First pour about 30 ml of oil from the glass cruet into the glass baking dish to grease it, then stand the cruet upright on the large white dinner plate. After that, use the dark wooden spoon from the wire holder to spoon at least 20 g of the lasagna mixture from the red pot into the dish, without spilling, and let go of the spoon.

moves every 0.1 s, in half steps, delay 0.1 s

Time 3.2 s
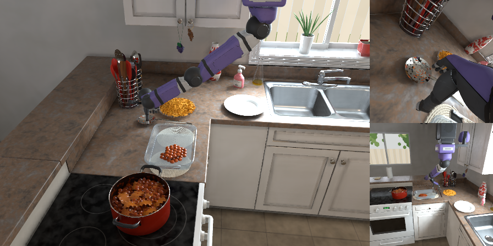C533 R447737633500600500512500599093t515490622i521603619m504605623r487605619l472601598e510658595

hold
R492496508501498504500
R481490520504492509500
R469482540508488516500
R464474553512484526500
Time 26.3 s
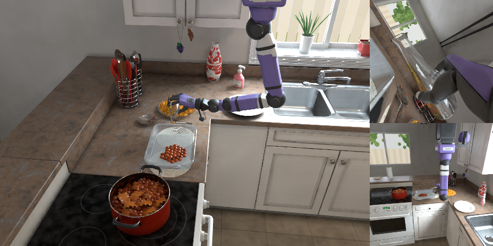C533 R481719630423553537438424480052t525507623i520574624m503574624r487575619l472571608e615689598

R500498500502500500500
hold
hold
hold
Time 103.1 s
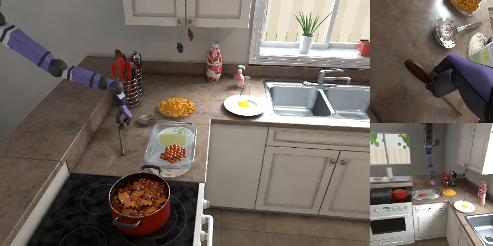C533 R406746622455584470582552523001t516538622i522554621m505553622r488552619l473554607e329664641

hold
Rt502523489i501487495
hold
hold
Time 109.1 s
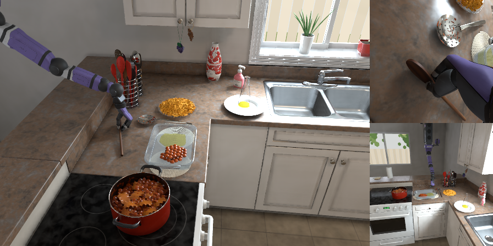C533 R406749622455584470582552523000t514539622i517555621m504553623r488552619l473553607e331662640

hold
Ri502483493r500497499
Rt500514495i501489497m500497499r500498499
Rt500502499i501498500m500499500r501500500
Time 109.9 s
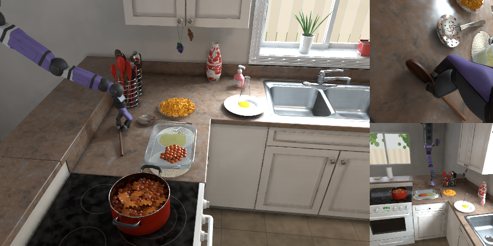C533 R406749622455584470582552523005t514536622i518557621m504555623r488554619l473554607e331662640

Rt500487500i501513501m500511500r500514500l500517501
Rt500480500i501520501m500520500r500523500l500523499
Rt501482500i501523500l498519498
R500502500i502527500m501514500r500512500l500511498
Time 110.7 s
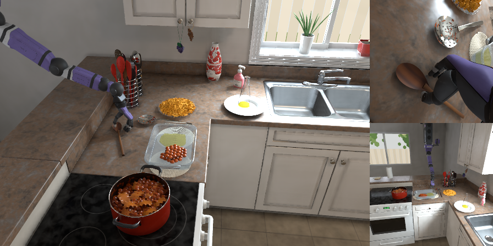C533 R407748622456585470583551523048t515513622i520573623m504579622r488583619l472584606e331662640

Ri503532495m500509500
Ri502532494
Ri502534493
Ri502535493m500506501
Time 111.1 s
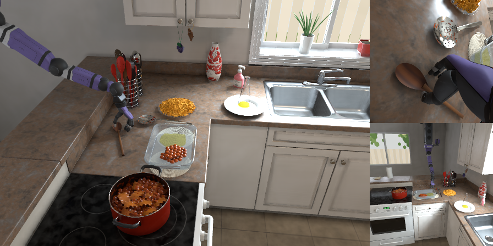C533 R408747622457585470583551523053t515512622i522576623m504583622r488583619l472584606e330663640

Ri502536492
Ri502536491
Ri502536491m500504501
Rm499503501
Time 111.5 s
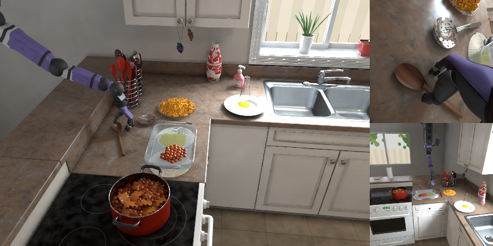C533 R408747622457585470583550523055t515512622i521579623m504585622r488583619l472584606e330663640

Ri501536490
Rm499502501
hold
R493518502i502536490m500501501
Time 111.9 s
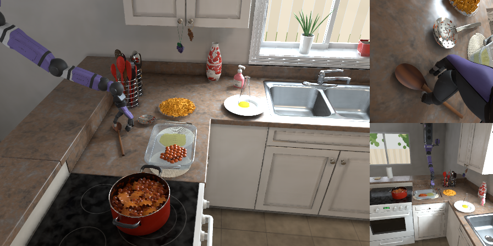C533 R408747622457585470583550523056t515512622i521581623m504585623r488583619l472584606e330663640

R497516503
R499512504i502534491m500501500
R499512506
R499510506i502530491m500498499
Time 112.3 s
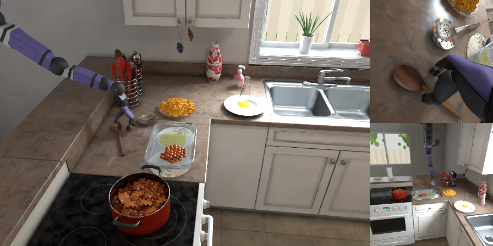C533 R409746622457585470583550523058t515512622i521585623m504585624r488583619l472584606e332661640

R499504506
R495494505i502525493
R495484503500500502500i502517495m500499500
R499478496503502497500i502507498
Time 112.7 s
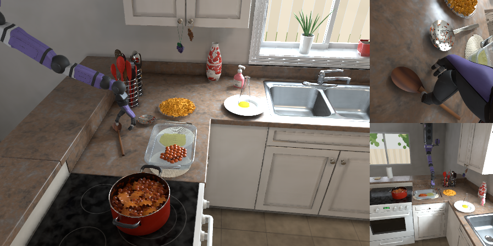C533 R411745623457585470583550523066t515512622i521603619m504584623r488583619l472584606e333659640

R504474484507504489500i500484506
R502482476511506480500i499474507
R499492471515506475500i498477505
R498496467517508471500i499487502
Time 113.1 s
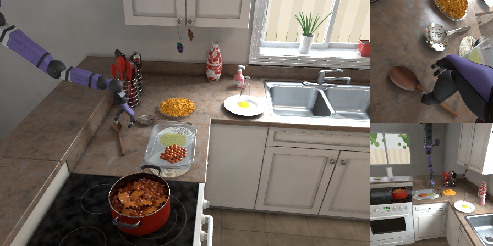C533 R411741621463589475587543524063t515512622i522596621m504583623r488583619l472584606e326667637

R500496467518508469500
R500496467520508468500i500498500
R500498469520506470500
R501498469517506471500
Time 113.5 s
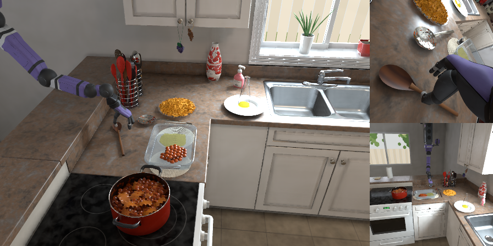C533 R412740615481597487595522523056t515512622i521583623m504583623r488583619l472584606e316674629

R501498478515506475500
R498498483513504483500
R501498488509502488500
hold
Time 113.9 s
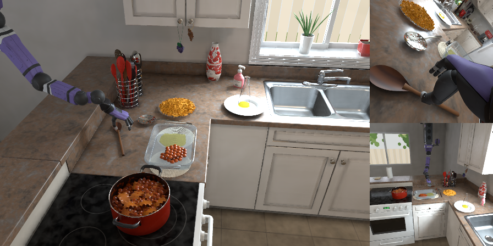C533 R412740610497600498598503521056t515512622i521583623m504583623r488583619l472584606e310677624

hold
hold
hold
hold
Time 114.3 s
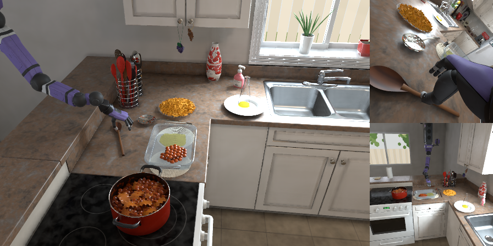C533 R413739609500600500598500520056t515512622i521583623m504583623r488583619l472584606e310677623

hold
hold
hold
Rt500496501i499505500m500492498r500497500
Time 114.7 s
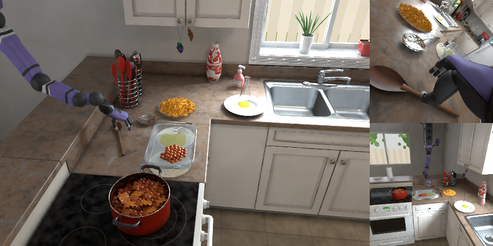C533 R413739609500600500598500520056t515512622i521583623m504583623r488583619l472584606e310677623

Rt499489501i497512498m501478491r500485498l501490501
Rt500482500i496517496m502464478r502460481l504471496
Rt500482499i496515496m502464470r503455465l508456480
Rm502479479r505469468l508462467
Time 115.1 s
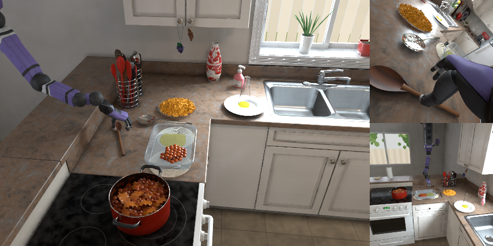C533 R413739609500600500598500520060t515502623i518594621m504560614r486563615l473571607e310677623

Rr503488479l506481474
Rm500496493r500497495l503494486
Rm500497494r500499497l502498495
Rr500499497l501499498
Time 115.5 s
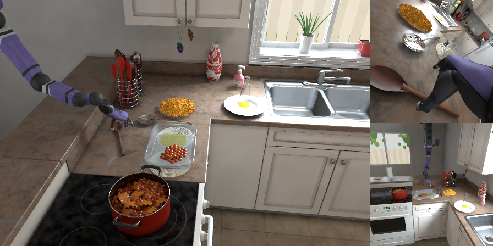C533 R413739609500600500598500520066t515490622i516603619m506538591r491533583l481534576e310677623

Rr500499497l501499498
Rr500499497l501500498
Rl501500498
hold
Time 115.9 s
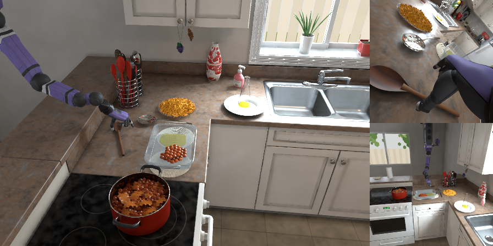C533 R413739609500600500598500520065t515490622i516603619m506536587r491532580l481532573e310677623

Rr500500498l501500499
hold
hold
hold
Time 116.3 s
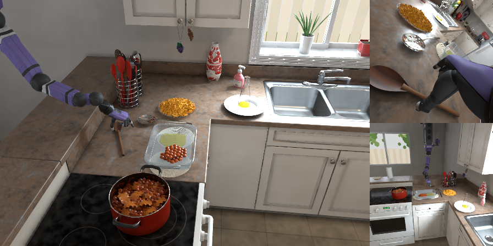C533 R413739609500600500598500520065t515490622i516603619m506536587r491531579l482532571e310677623

hold
hold
hold
hold
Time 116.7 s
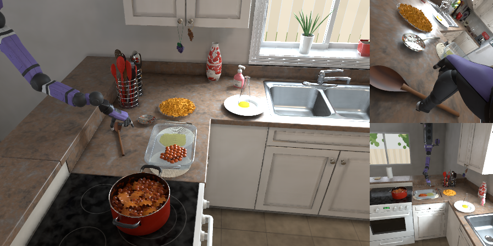C533 R413739609500600500598500520065t515490622i516603619m506536587r491531578l482532571e310677623

hold
hold
hold
hold
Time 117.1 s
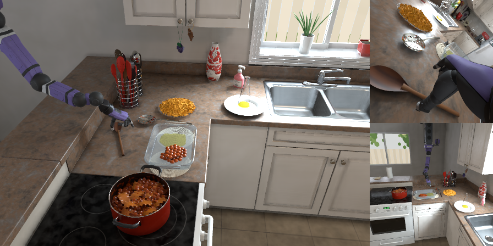C533 R413739609500600500598500520065t515490622i516603619m506536587r491531578l482532571e310677623

hold
R496504499t500509500i499493502
R492510498500498500500t500512500i499489503
R490512498t500511500i500490503
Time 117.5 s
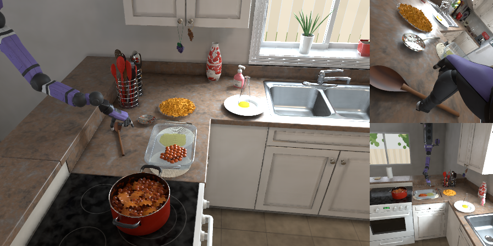C533 R413740609500600500598500520065t515490622i516603619m506536587r491531578l482532571e310677623

R492512498500498500500t500508497i500492499
R492510498500498500500t500510490i500489490
R490512498500496500500t500510487i501487483
R490510498t501511488i501490486
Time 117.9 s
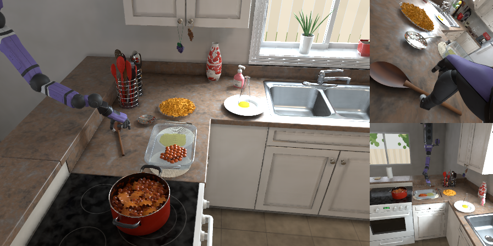C533 R411742609500600500598500522040t515507619i515588619m506536587r491531578l482532571e309678623

R492512498500496500500t502512491i502490493
R492510498t501512494i501490498
R492510498500498500500t500504499i500498499
R492512498500498500500t500509497i501491496m500499497r500499497l501500498
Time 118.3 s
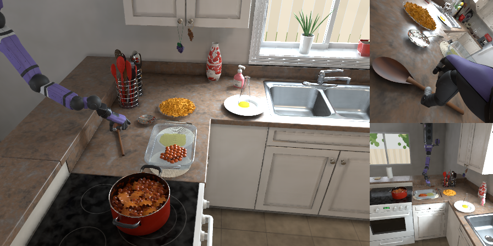C533 R409744608500600500597500524018t517522605i517573606m506536587r491531578l482532571e308678622

R492512498500496500500t500502499i500498499m500501500r500500499l501500500
R493510496t501506497i502491497m500500498r500499498l501500499
R492510498500498500500t501499501i500501502m500501502r500500501l500500501
R494512499500498500500t500503499i500496499m501500500r500500499l501500500
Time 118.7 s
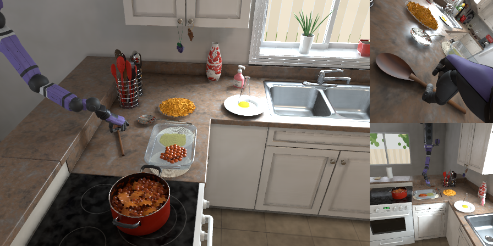C533 R407747608500600500597500526010t517527603i518568604m506536586r492531577l482532570e307678622

R496514499t500498501i499503502m500501501r500501501l500500501
R498512500
R498512500m500500501
R500512500
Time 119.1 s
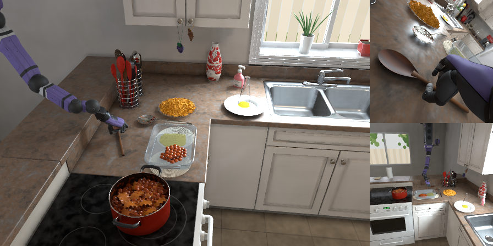C533 R406749607500600500596500527010t517527604i518568605m506536586r492532578l482532570e307678622

R500514500
R500512502
R500512500
hold
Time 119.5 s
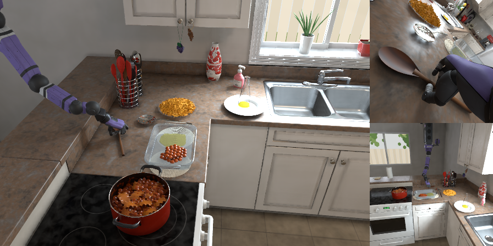C533 R406752607500600500596500527011t517527604i518569605m507536587r492532578l482532570e308678622

hold
hold
hold
hold
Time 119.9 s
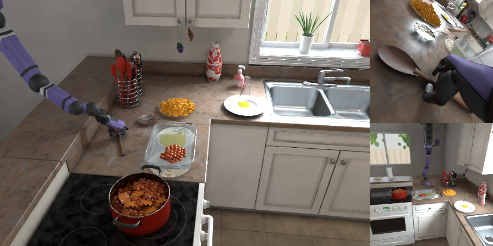C533 R406753607500600500596500527011t517527604i517569605m507536587r492532578l482532570e308678622

hold
R500502500
R500506500
R500510500
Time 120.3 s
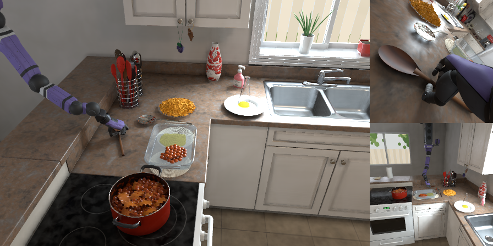C533 R406753607500600500596500527011t517527604i517569605m507536587r492532578l482532570e308678622

R500512500
R500512500
R500512500
R500512502
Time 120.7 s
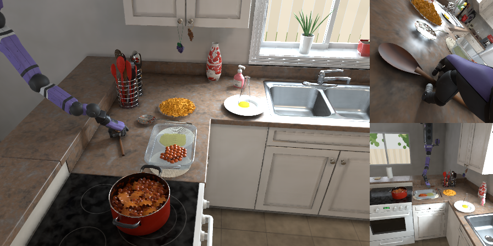C533 R407755607500600500596500527011t517527604i517569605m507536587r492532578l482532570e309677621

R500500500
hold
hold
hold
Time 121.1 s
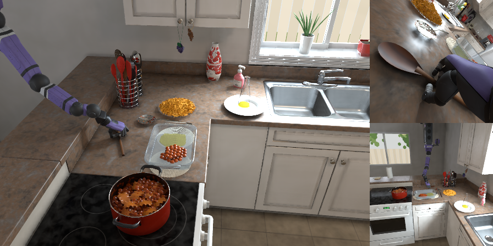C533 R407755607500600500596500527011t517527604i518568605m507536587r492532578l482532570e309677621

R498500500
hold
hold
Ri500501500
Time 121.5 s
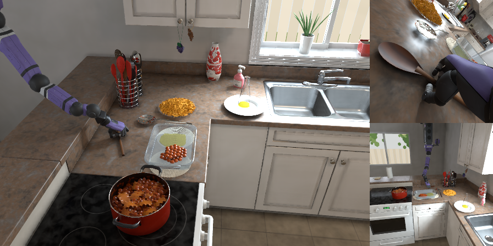C533 R406755607500600500596500527011t517527604i518569605m507536587r492532578l482532570e309677621

hold
hold
hold
Ri499500501
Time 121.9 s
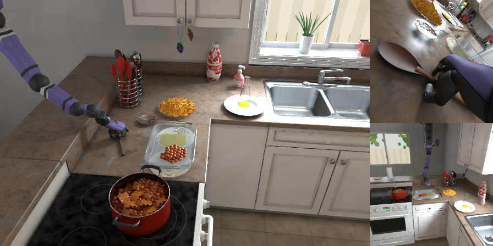C533 R406755607500600500596500527011t518527604i518569605m507536587r492532578l482532570e309677621

hold
hold
hold
hold
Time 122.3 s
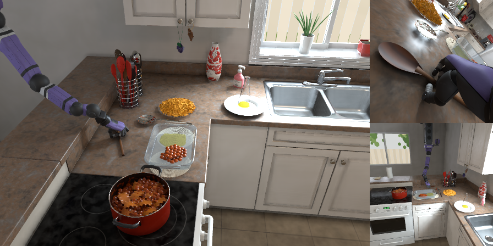C533 R406755607500600500596500527011t518527604i517569606m507536587r492532578l482532570e309677621

hold
hold
Ri500501500
hold
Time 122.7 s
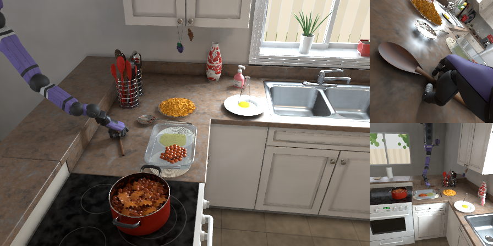C533 R406755607500600500596500527011t518527604i517569606m507536587r492532578l482532570e309677621

hold
hold
hold
hold
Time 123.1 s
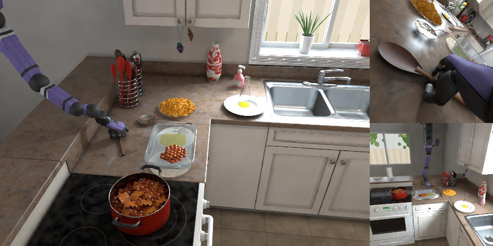C533 R406755607500600500596500527011t518527604i517569605m507536587r492532578l482532570e309677621

hold
hold
hold
hold
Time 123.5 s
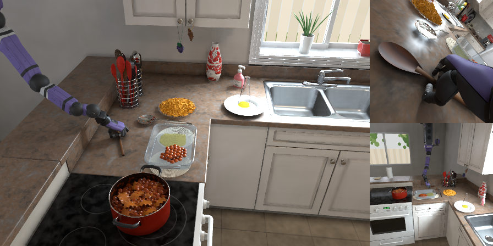C533 R406755607500600500596500527011t518527604i517569605m507536587r492532578l482532570e309677621

Ri499500500
hold
hold
hold
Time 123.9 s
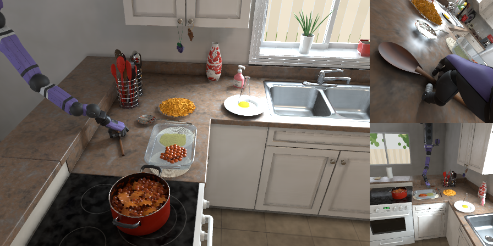C533 R406755607500600500596500527011t518527604i517569605m507536587r492532578l482532570e309677621

hold
hold
hold
hold
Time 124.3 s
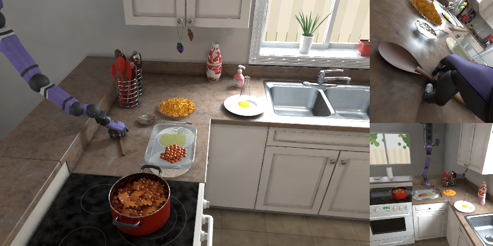C533 R406755607500600500596500527011t518527604i517569605m507536587r492532578l482532570e309677621

hold
hold
hold
hold
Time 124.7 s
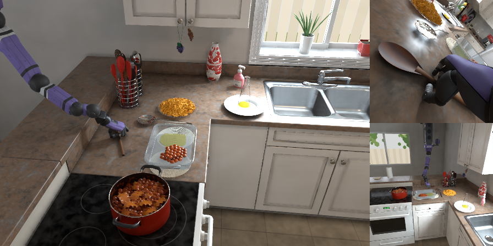C533 R406755607500600500596500527011t518527604i517569605m507536587r492532578l482532570e309677621

hold
Ri500499500
hold
hold
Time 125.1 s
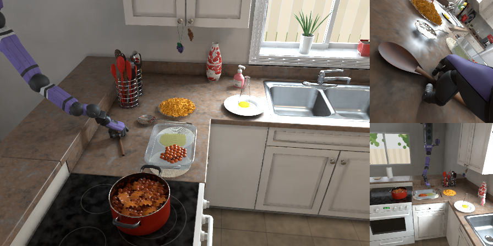C533 R406755607500600500596500527011t518527604i517569605m507536587r492532578l482532570e309677621

Rt500503500i500497500
Rt500505500i501495499
hold
Rt500503500i501495499
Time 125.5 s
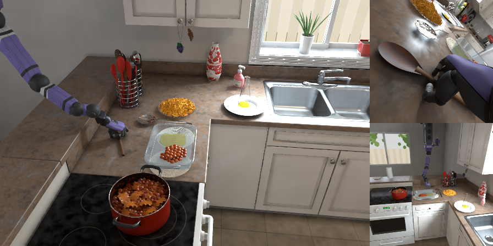C533 R406755607500600500596500527007t518529604i518566605m507536587r492532578l482532570e309677621

Rt500502500i500496500
Rt500502500i500496500
Rt500502500i501496499
Rt500503500i501495499
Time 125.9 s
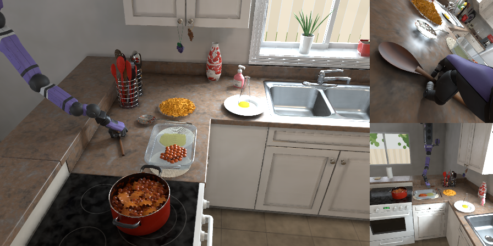C533 R406755607500600500596500527001t518533604i518561604m507536587r492532578l482532570e309677621

Rt500504500i501495499
Rt500501500i500499500
R500502502t501506496i501494496m500500498r500499498l501500499
R500504502t502514491i503487490m500498496r500499496l502499497
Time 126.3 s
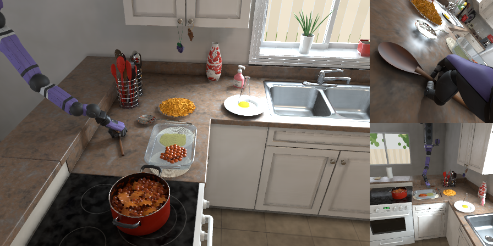C533 R406755607500600500596500527000t517535605i519557604m507536587r492532578l482532570e309677621

Rt502519487i504483486m500498496l502499496
R500504500t502518489m500498496r500499496l502499496
Rt502519489i504482487m500498496r500499496l502499496
Rm500498496r500499496l501499496
